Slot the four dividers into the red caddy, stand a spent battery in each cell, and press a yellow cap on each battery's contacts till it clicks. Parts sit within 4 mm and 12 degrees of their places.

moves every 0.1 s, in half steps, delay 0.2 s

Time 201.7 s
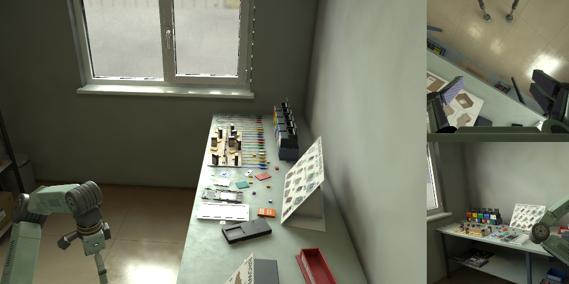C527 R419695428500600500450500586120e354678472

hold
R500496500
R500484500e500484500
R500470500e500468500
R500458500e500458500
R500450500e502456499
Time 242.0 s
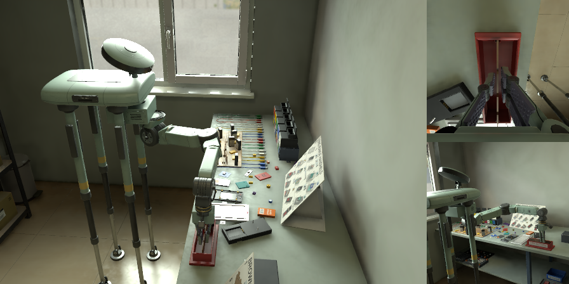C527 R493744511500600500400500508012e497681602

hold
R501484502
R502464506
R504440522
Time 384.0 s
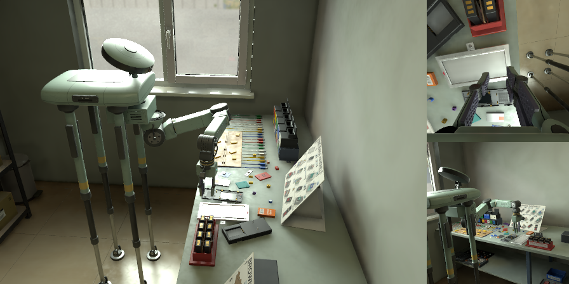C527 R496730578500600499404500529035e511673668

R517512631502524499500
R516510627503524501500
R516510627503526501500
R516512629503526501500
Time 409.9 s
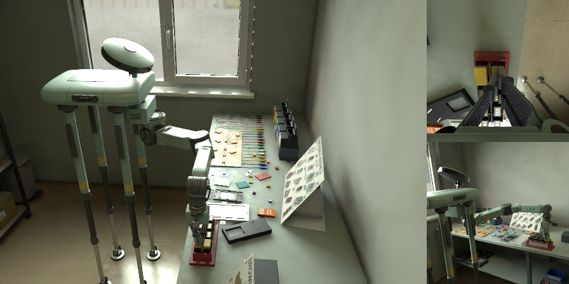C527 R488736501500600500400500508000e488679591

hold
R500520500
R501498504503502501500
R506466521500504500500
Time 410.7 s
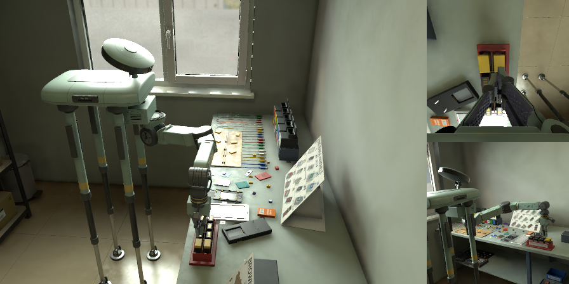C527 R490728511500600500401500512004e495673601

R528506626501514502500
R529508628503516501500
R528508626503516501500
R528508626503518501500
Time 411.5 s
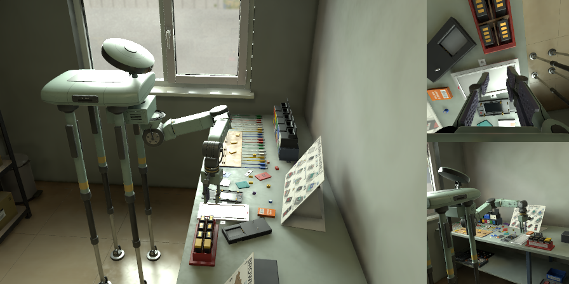C527 R502731565500600499406500534035e511671655

R530508630503520501500
R529508628503520501500
R531508628502520499500
R532508629500522500500
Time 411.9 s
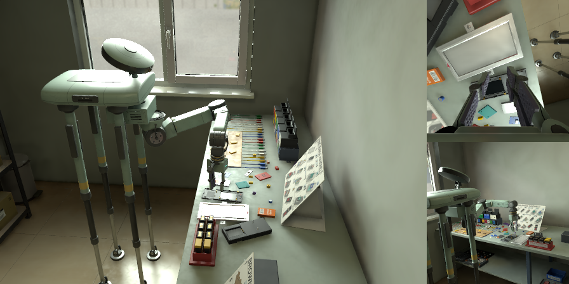C527 R509733596500600500413500550035e507674683

R530508626501522502500
R529510628503520501500
R528508626502520499500
R529508628502520499500
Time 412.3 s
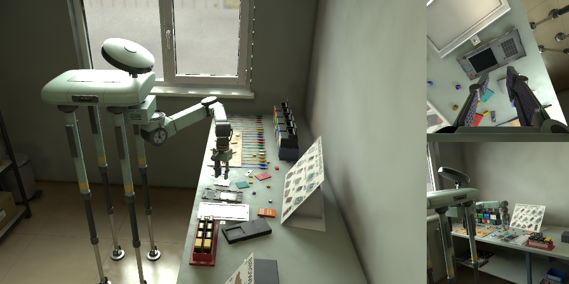C527 R514734619500600499421500561035e495679708

R531508628503518501500
R529508624503518501500
R530508626502518499500
R530508630502518499500e422530554
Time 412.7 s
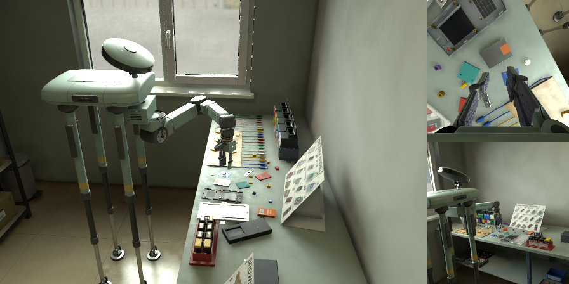C527 R520736646500600500430500572035e478685725

R528508626500516500500
R530508626500514500500
R530508626502514499500
R530508626502514499500
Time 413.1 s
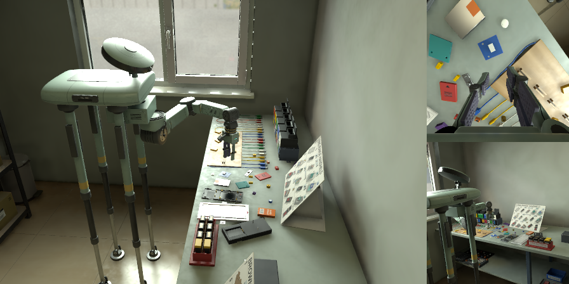C527 R526738674500600499440501580035e461691736

R530508626502512499500
R529510622502510499500
R528512614
R524522594502502499500
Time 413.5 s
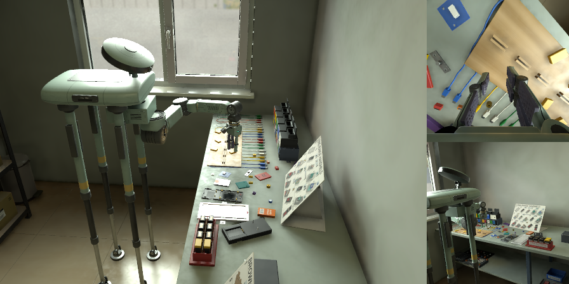C527 R533740704500600499448501585035e452693739

R517528566
R510528537
R504526516
hold
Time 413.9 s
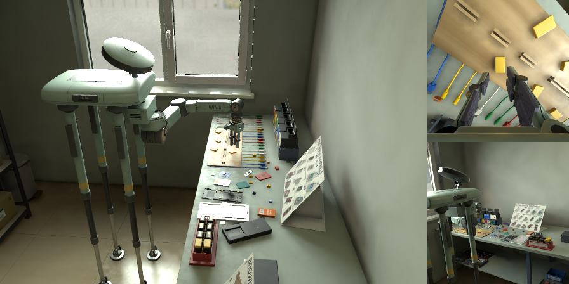C527 R536745716500600499448500585035e449695740

R502504499
hold
hold
hold
R489502494
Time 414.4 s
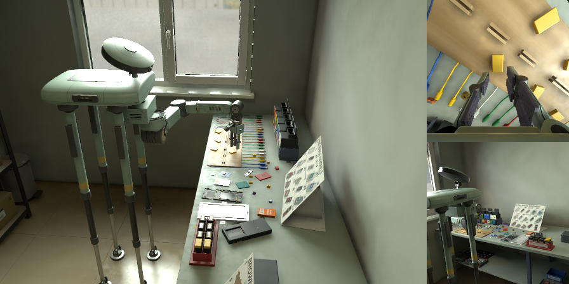C527 R536746717500600500448500585035e449696740

R480506487
R477518485
R483530490
R491528495
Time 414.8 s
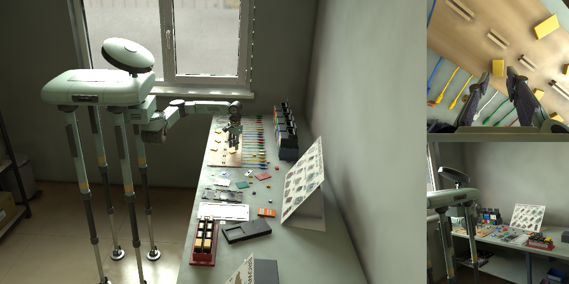C527 R533748715500600500448500585035e447697741

R497518499
R500508500
R500504500
hold
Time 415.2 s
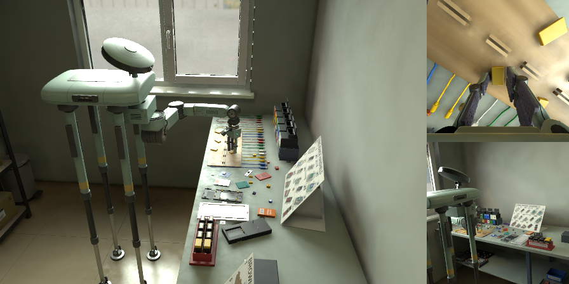C527 R532752714500600500448500585035e446699741

R500500500500500500486
hold
hold
hold
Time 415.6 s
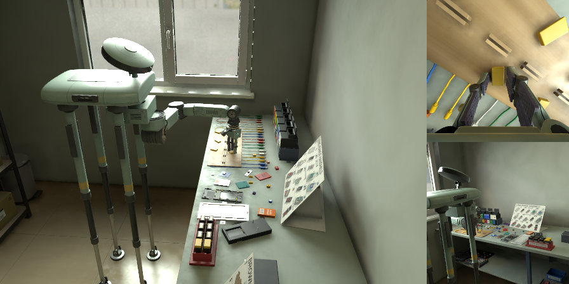C527 R532753714500600500448500585031e446699741

hold
hold
R500500500500500500496
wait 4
R500482500
R499460496e504484500
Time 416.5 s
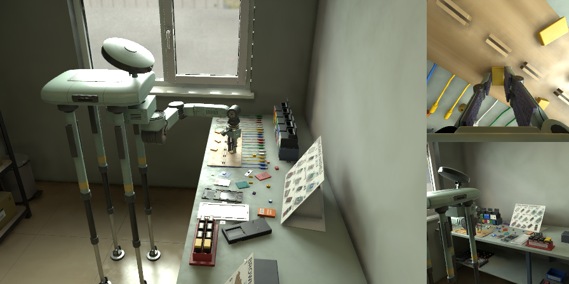C527 R532753714500600500448500585024e446699741

R495440472500496500500e510480498
R491436443500492500500e511450496
R486450409501490502500e520434492
R480474383499488503500e532454488
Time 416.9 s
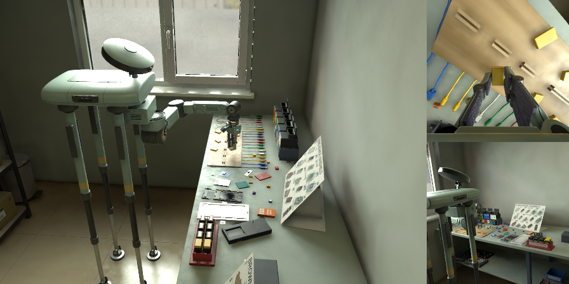C527 R531742708501600500445500584024e447693741

R477486371498484501500e543474483
R477490370498482501500e550482480
R477488371498482501500e561482474
R478488373498482501500
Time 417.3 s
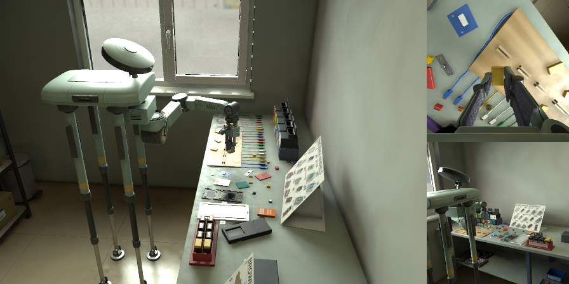C527 R526737682500600501437499577024e456685737

R478488373498482501500
R477488371498480501500
R477488371500480500500
R477490371500478500500
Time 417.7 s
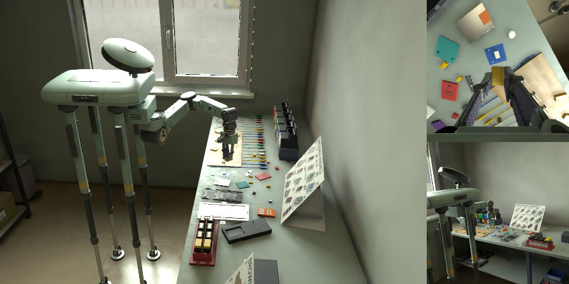C527 R521734655499600501426499568024e471680729

R478490373497478499500
R478488373497478499500e578482420
R477488371498478501500e580490408
R478488373498478501500e571486401
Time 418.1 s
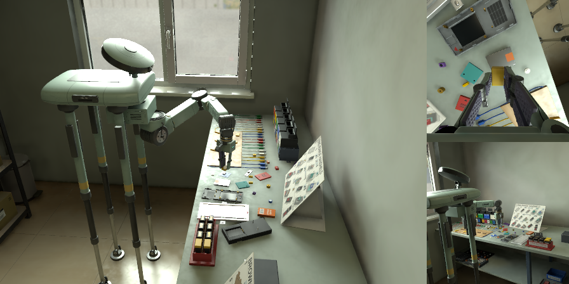C527 R516732624500600501415499553024e489673712

R478488373498478501500e563480392
R479488375499480498500
R478488373497480499500
R478488373497480499500
